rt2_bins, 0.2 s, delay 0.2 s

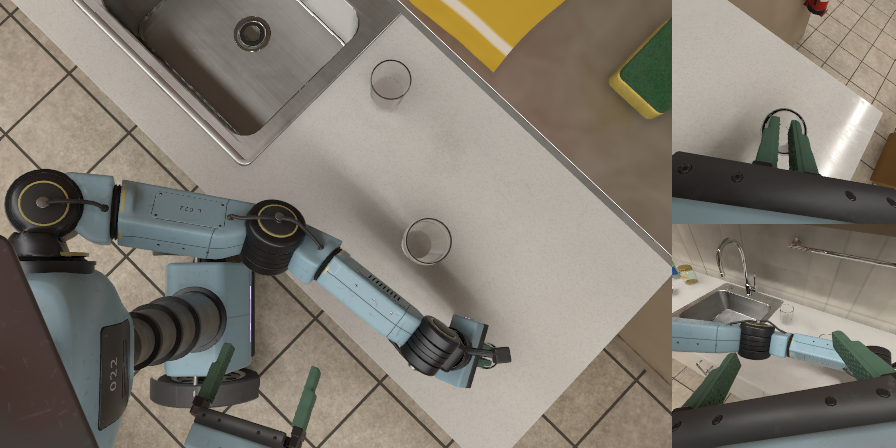R 343 26 414, 31 85 -42, 94 -22 25, 110. L 701 -12 110, 62 -20 -76, -31 -95 -1, 12. Camera 429 147 1112, 0 8 -100, 100 -1 0

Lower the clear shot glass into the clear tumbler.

0 128 128 128 128 128 128 0 129 165 143 128 129 141 218
